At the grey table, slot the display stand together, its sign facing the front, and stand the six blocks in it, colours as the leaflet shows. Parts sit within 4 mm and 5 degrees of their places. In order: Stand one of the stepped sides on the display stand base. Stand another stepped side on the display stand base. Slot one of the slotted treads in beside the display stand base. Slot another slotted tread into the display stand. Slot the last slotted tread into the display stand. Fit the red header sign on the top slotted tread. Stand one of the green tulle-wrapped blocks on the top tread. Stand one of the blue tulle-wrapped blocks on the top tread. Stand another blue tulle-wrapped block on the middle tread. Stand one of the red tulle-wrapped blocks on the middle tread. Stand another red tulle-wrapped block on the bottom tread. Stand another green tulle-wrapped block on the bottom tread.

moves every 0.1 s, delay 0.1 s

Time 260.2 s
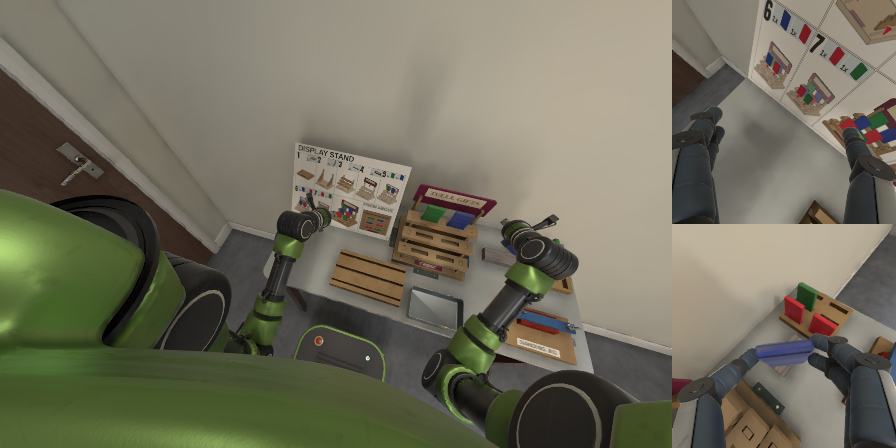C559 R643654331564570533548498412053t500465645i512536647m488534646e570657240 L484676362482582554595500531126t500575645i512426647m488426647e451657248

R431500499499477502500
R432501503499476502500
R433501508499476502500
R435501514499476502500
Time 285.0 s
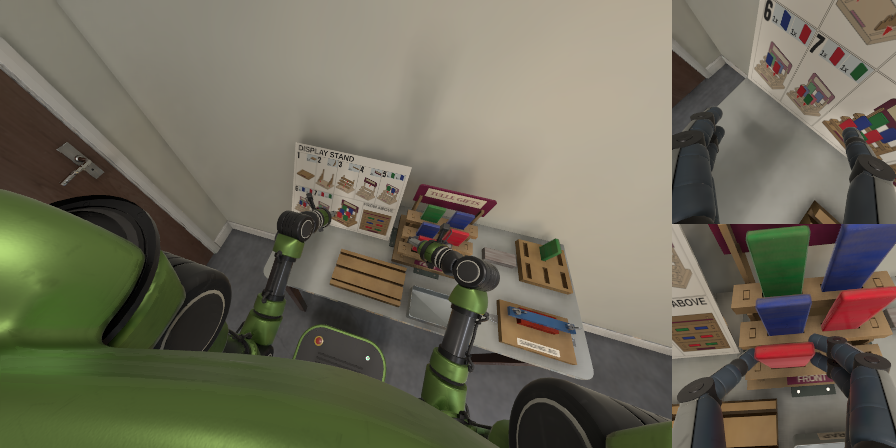C559 R579668334521573565596499471054t500465645i512535647m488536647e557657217 L484676362482582554595500531126t500575645i512426647m488426647e452657248

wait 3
R499499499
hold
hold
R501501498501499500500
R501503498503498501500
R502506498
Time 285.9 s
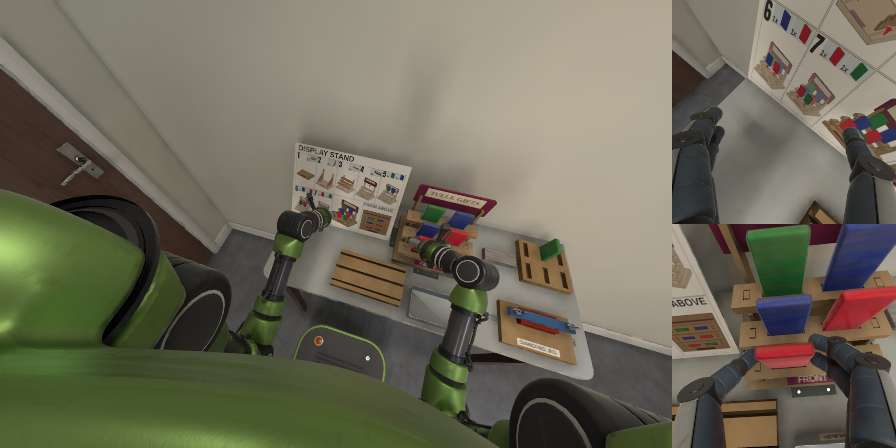C559 R579668334520573565596499471054t500465645i512535647m488536647e557657217 L484676362482582554595500531126t500575645i512426647m488426647e452657248

R501507498
R500508499501499500500
R499509499
R499510499
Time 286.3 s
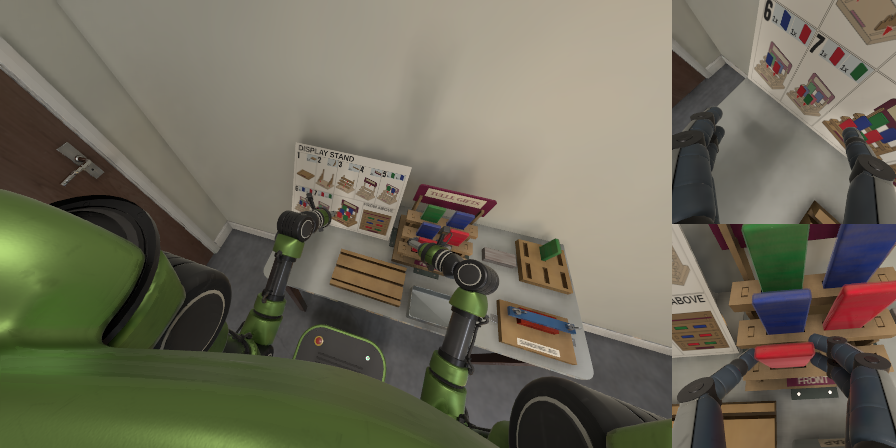C559 R579670334519572567596500473054t500465645i512535647m488536647e556657216 L484676362482582554595500531126t500575645i512426647m488426647e452657248

R500510499
R500507499
hold
hold
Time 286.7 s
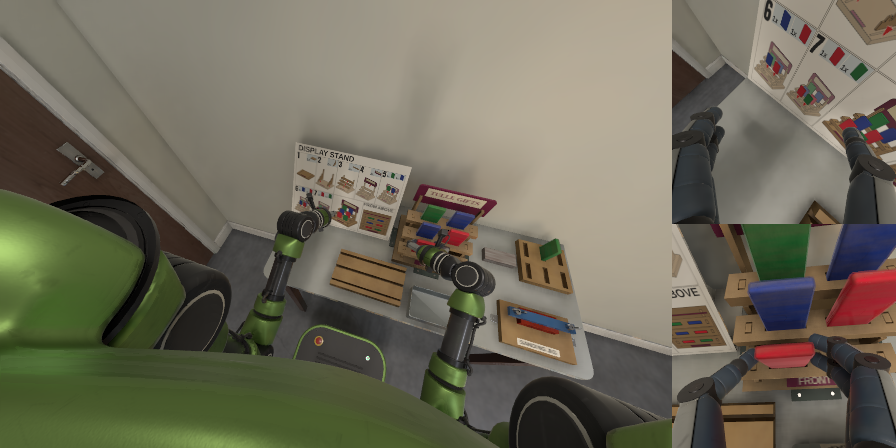C559 R579673334518572567596500473054t500465645i512535647m488536647e556657215 L484676362482582554595500531126t500575645i512426647m488426647e452657248

hold
Rt500505499i500496499m500495499
Rt500499500i500499500m500499500
Rt500498500i500501500m500502500
Rt500498500i500503500m500503500
Rt500497500i500504500m500504500
hold
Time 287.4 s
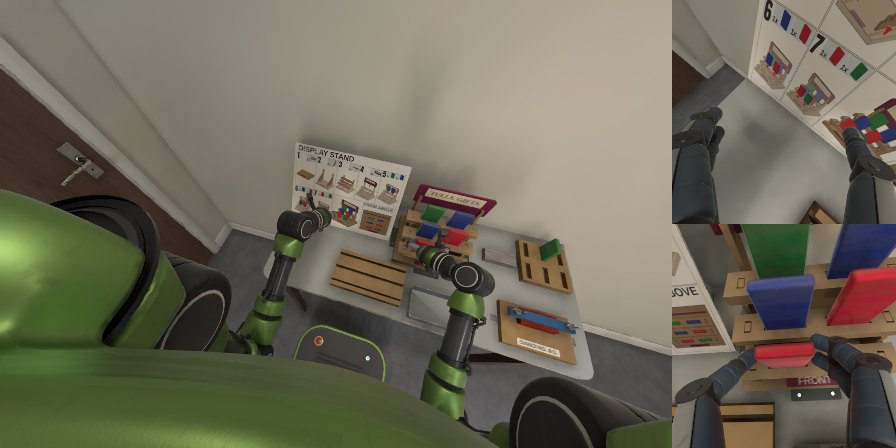C559 R579674334518572567596500473058t500463645i512537647m488538647e556657215 L484676362482582554595500531126t500575645i512426647m488426647e452657248

Rt500497500m500501500
hold
R499494497
R498483493
R502476489501502500500
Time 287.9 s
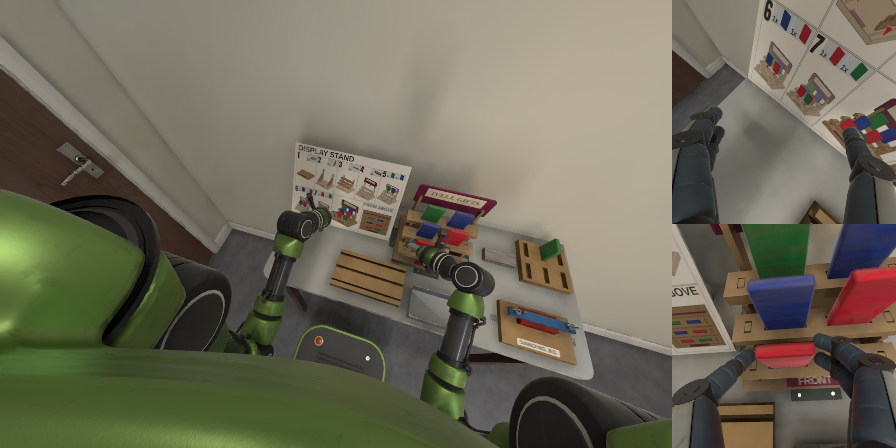C559 R579673334518572567596500473063t500459645i512539647m488541647e556657215 L484676362482582554595500531126t500575645i512426647m488426647e452657248

R511473488501506499500
R523476488500511499500
R537480490500516499500
R548483491500521499500
